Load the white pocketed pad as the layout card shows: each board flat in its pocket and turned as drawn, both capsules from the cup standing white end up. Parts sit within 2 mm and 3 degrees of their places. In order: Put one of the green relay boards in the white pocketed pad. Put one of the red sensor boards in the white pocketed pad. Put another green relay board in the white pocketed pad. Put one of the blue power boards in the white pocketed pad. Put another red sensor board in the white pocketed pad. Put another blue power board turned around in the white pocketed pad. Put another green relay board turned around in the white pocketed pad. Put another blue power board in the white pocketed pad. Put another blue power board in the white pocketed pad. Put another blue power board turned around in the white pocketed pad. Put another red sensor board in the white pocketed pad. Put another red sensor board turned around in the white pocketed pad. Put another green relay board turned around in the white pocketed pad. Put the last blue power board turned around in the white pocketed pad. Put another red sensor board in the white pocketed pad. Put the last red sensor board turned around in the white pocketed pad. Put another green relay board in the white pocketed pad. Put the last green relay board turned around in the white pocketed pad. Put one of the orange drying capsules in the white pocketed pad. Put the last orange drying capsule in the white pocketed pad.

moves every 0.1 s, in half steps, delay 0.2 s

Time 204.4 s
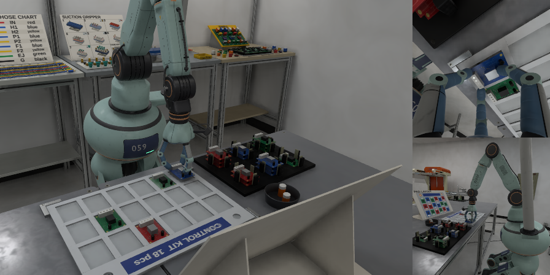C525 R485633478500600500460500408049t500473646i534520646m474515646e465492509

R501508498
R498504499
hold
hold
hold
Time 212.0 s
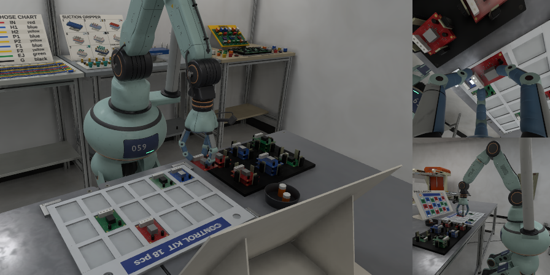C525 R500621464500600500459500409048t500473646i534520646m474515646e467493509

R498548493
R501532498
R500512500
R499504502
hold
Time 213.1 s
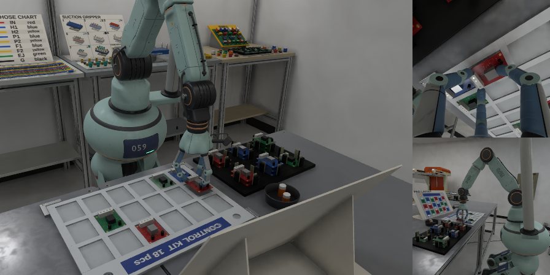C525 R499632460500600500459500409048t500473646i534519646m474515646e471499502

R500516500
R500514500
R500508500
R500504500i497500500
hold
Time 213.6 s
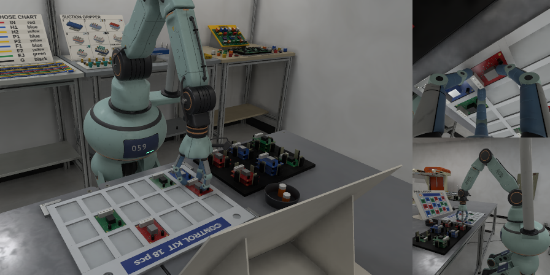C525 R499636459500600499459499409048t500473646i535518646m475516646e472500501

hold
R500502500
R499498502
R499496502502502501500m502497500
R500494500502504501500
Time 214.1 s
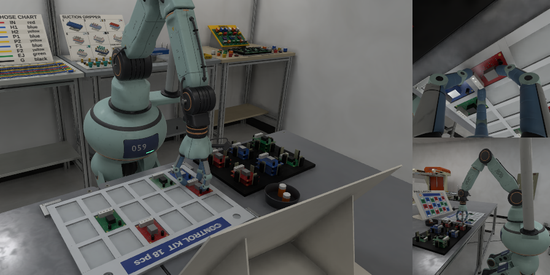C525 R499636460500600499459499409048t500473646i534519647m475516646e472500501

R498496499500504500500
R498500499500504500500
R500504500
R500506500
R500506500
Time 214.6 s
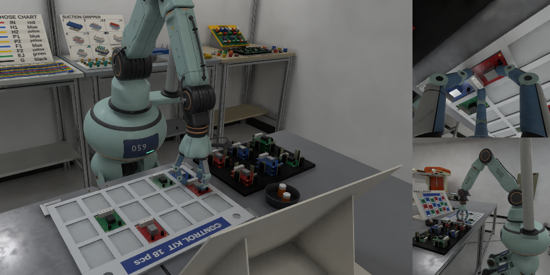C525 R499635460500600500456500410047t500473646i534519647m475515647e472500501

R500506500
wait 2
Rt500501500i499499500m501499500
Rt500500501i499500500m501500500
Rt500498500i502501500m498501500
Rt500495500i504502500m496502500
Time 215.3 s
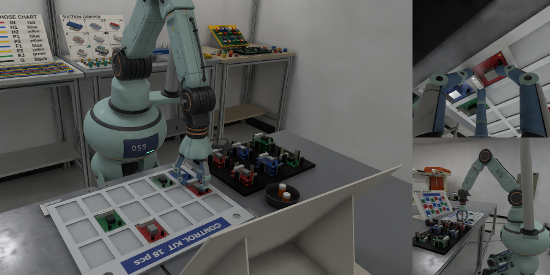C525 R499636460500600500456500410048t500473646i534519647m475516647e472501500

Rt500485500i509505500m488506500
Rt500479500m484509500
Rt500480500i503502500m482510500
Rt500486499i498499499m484508500
Rt500499500m488506500
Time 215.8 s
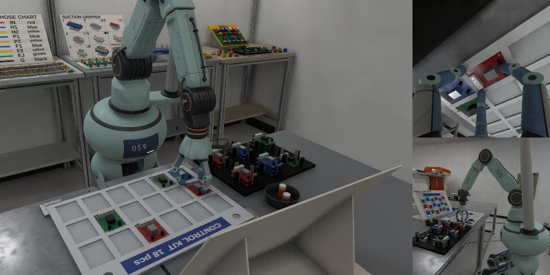C525 R499636460500600500456500410075t500454646i542524647m464521646e472501500

Rt500505501
Rm495503501
Rt500504500m498501501
Rt500502500i497498500m502499501
Rm504498501
R498502499
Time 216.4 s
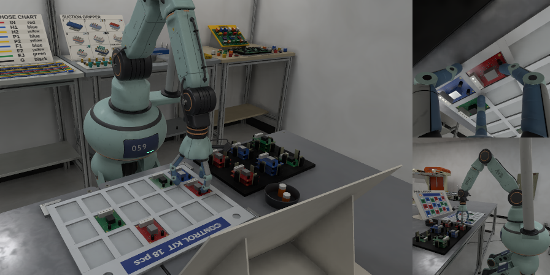C525 R499636460499600500456500410079t500453647i538522646m456525646e472501500

R500498500
R501482502
R503458505t500503500i499500500m504498500
R511440520t500503500m503498500
R524434540500498500500t500501500i502502500m502499500
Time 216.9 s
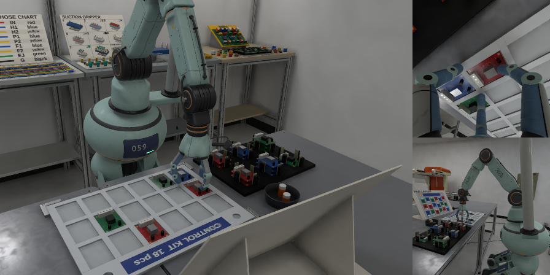C525 R499631460500600500456500410073t500455647i536521646m460523647e470498503

R541442563
R554464585500498500500
R561484597502496501500
R566494603502496499500
R567498603502496499500
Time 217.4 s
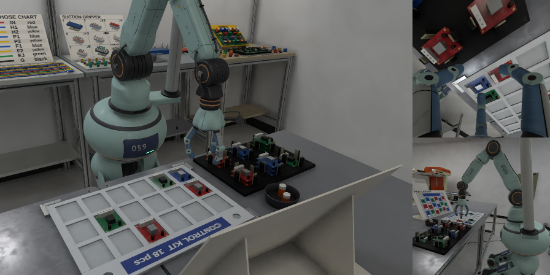C525 R511619478500600499458499409073t500456647i538522646m461523647e469490517

R567500605
R567502603502496501500
R564502600
R557504588502498499500
R545506570
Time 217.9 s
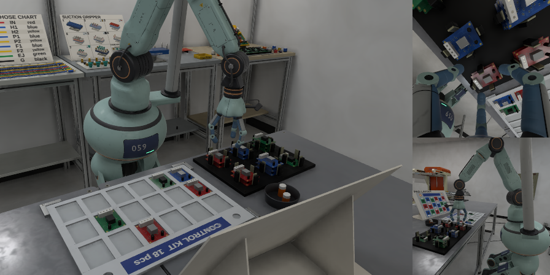C525 R529619506499600499461499408073t500456647i538522646m461523647e476489525

R530506543
R514504518
R505502505
hold
R500502500
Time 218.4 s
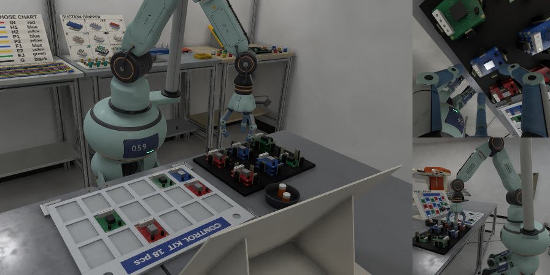C525 R536620516500600500461500408073t500456647i538522646m461523647e481491528

hold
R500500500
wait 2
R500502500
R500506500
R498516499
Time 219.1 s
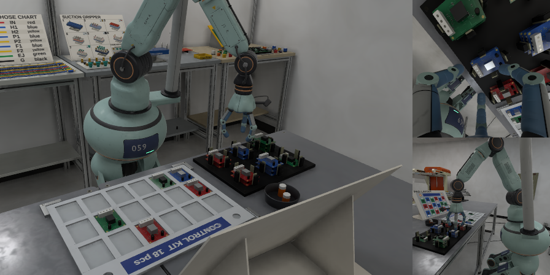C525 R536620516500600500461500408073t500456647i538522646m461523647e481491528

R498524499
R500532500
R502534501
R500528500
R500520500
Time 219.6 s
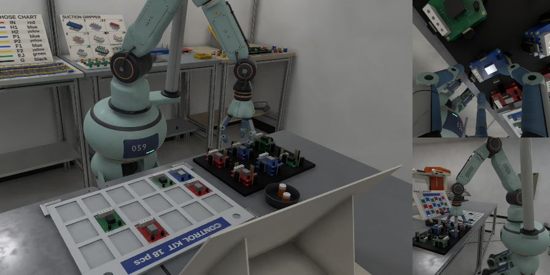C525 R536627516500600500461500408073t500456647i538522646m461523647e485494527

R500510500
R500504500
hold
hold
Rt500505500i496497501m504497500
hold
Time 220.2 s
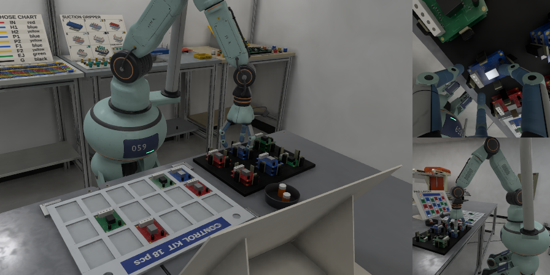C525 R536630516500600500461500408073t500456647i538522646m461523647e487495526

Rt500505500i496497500m504497500
Rt500505500i495497500m504498500
Rt500505500i499500500m504498500
Rt500506500m504498500
Rt500506500m504498500
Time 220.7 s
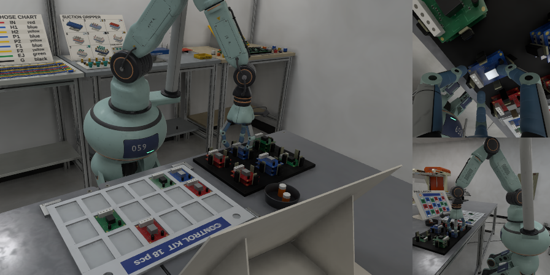C525 R536630516500600500461500408059t500465647i535520647m468519647e487495526

Rt500506500m504498500
Rt500506500m504498500
Rt500505500m504497500
Rt500501500m504497500
Rm504497500
